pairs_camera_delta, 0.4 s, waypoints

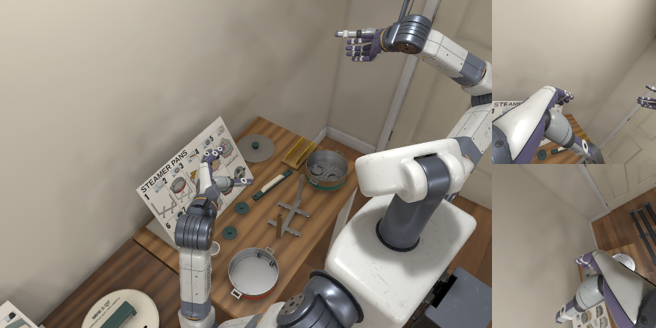R 282 -354 1096, -85 -16 49, 50 -3 86, 96, tips 15 -12 123, 21 106 124, 4 106 125, -13 107 122, -28 104 102. L -31 5 965, 70 -29 65, 63 69 -37, 96, tips 15 12 123, 21 -106 124, 4 -106 125, -13 -107 122, -28 -104 102. Base. Camera 1233, -3 -65 -76

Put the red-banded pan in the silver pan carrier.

R: position x=-60 y=+51 z=-12 rotation rx=-23.7 ry=-23.8 rz=+7.6 thumb thumb_x=+0 thumb_y=+0 thumb_z=+0 index index_x=+0 index_y=+0 index_z=+0 ring ring_x=+0 ring_y=+0 ring_z=+0 | L: position x=+0 y=+0 z=+0 | base forward=+0 left=+0 turn_left=+0.0
